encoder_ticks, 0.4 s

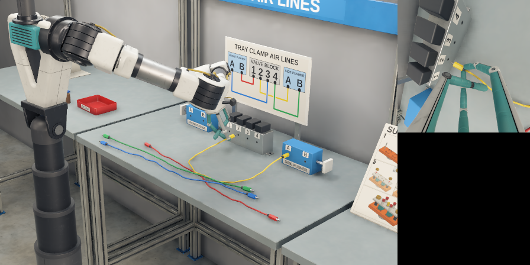R joints 56 46 -68 87 -133 70 55, 650 -255 51, 41 -10 -91, -88 21 -42, 34, tips 0 53 154, 7 2 198, -10 5 198. Torso joints 492. Base. Camera -1097 -1633 980, 70 61 -38, 66 -75 0
2688,2573,1276,3033,535,2846,2669,34,0,53,154,7,2,198,-10,5,198,492,0,0,2048

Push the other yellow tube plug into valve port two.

2687,2570,1276,3026,532,2841,2666,19,0,53,154,-4,1,194,0,4,195,492,0,0,2048
